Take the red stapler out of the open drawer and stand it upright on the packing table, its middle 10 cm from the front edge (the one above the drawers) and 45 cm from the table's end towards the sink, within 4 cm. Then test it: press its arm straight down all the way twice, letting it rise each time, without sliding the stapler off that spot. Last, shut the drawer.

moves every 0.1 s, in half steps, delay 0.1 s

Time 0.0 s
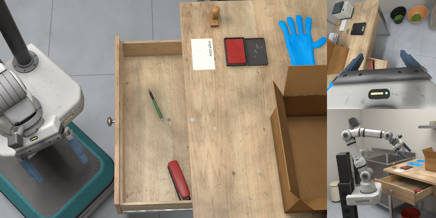C565 R436766329542574447410530470110e353717433

hold
R504506504
R512518510502500502500
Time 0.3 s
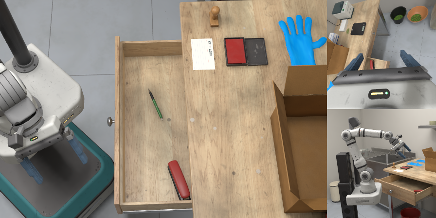C565 R436766329542574447410530470110e353717433

R525538519502500504500
R539560529504500508500
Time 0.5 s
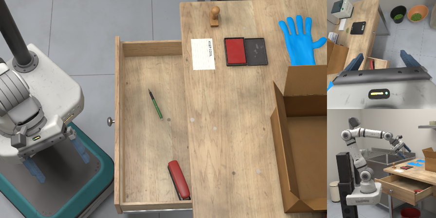C565 R437768331541574447409529470110e352717433

R551576539504500508500
R555584544504500510500
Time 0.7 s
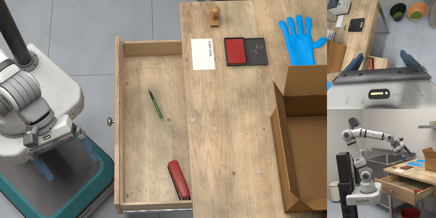C565 R442775334539576448408527470110e352716429

R557586546504500508500
R555586544504500508500
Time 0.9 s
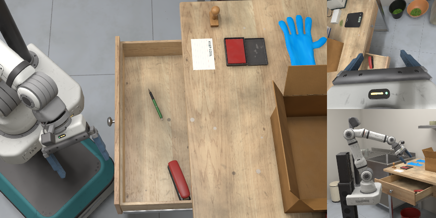C565 R447784339536578449407524471110e352714423

R555588544504500508500
R553588546504500508488
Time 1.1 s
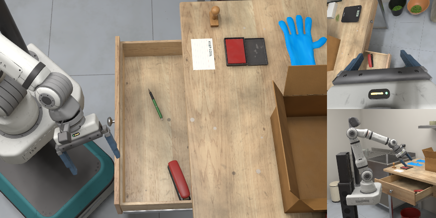C565 R453793343534580450407522471110e356713417

R555586546502500506500
R553586546502500506477
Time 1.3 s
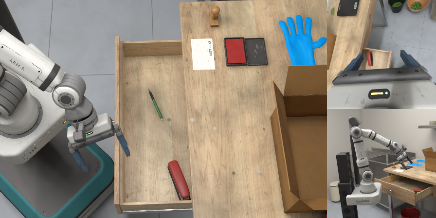C565 R459802348532581451406519471110e362711411

R555586546500500506500
R555586546500500504474
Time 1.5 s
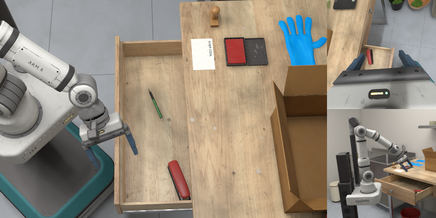C565 R464811352530582451406517471097e371710407

R555584546498500504500
R553584546498500502481
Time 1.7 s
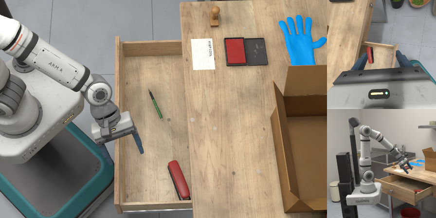C565 R470819357528582450405515471079e382710404

R555584546498500502500
R553586544498500500500
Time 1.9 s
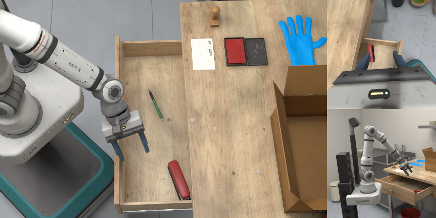C565 R475828362527582449405514471064e393712402

R551588545496500500500
R551588545496500498500
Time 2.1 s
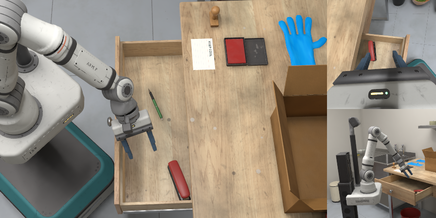C565 R481837366527581448405513471064e405715402

R551588543496500496500
R551588541496498494500
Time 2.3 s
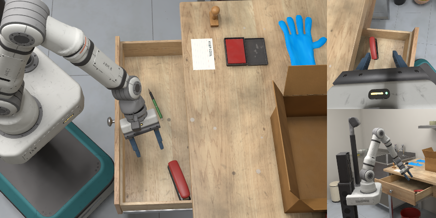C565 R486846371527580447405513471064e417719404

R553584538496498494500
R555580536496496492500
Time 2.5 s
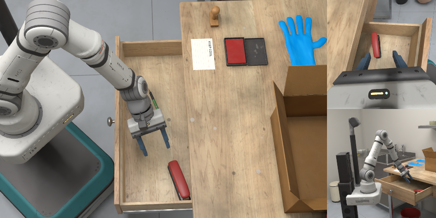C565 R491855375529578445406514470064e428725406

R545564525496496492500
R530546511
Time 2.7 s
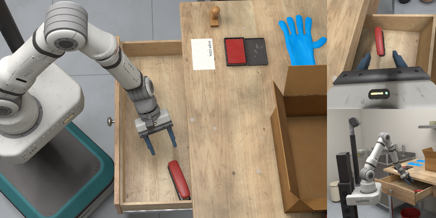C565 R497863378532577444406516468064e438732409

R516524502
R506508500500500498500
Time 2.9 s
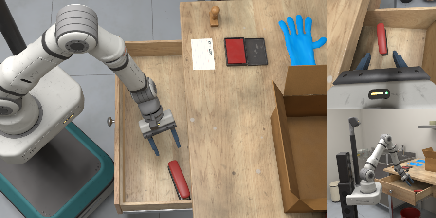C565 R500867379533576444407517468064e443736410

R500500500
hold
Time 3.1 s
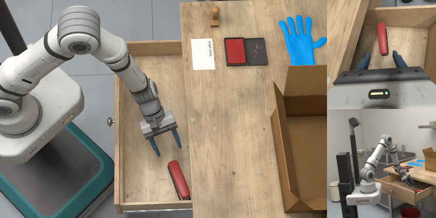C565 R500868379534576444407517468064e444737410

hold
R502506494
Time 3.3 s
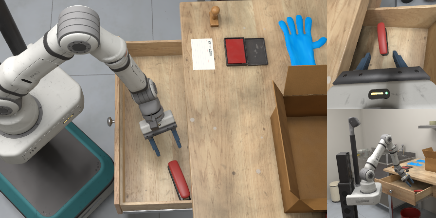C565 R500868379534576444407518468064e444737410

R504516490
R509532480
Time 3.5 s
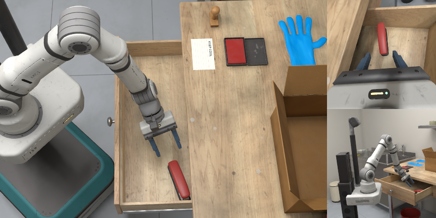C565 R500869379534576444407518468064e444738410

R513548470
R517558463
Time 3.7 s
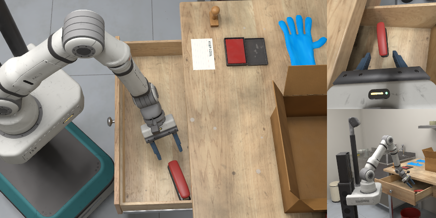C565 R501872376534576444407518468064e447740409

R519560461
R519552463
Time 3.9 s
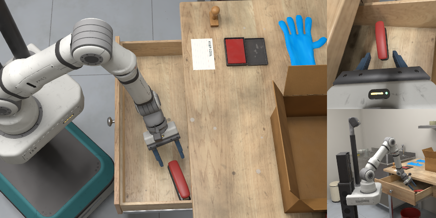C565 R503879372534576444407517468064e451745406

R517544467
R513532476
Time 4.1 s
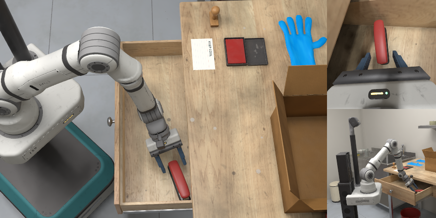C565 R505884369534576444407517468064e455750403

R510520486
R506510492
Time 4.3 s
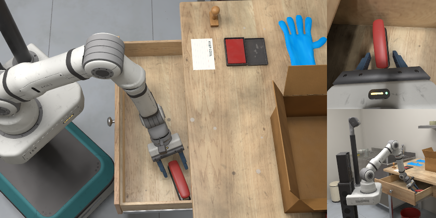C565 R506887366534576444407518468064e458753401

hold
hold
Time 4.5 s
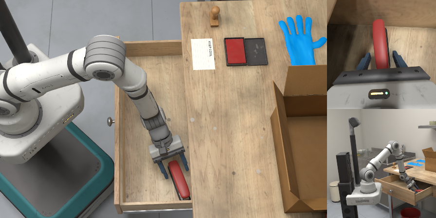C565 R507888366534576444407518468064e459754401

R498498502498500500460
R498498502498500500460
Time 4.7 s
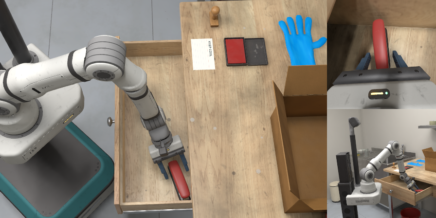C565 R507888366534576444407518468064e459754401

R500500500500500500460
R500500498500500500467
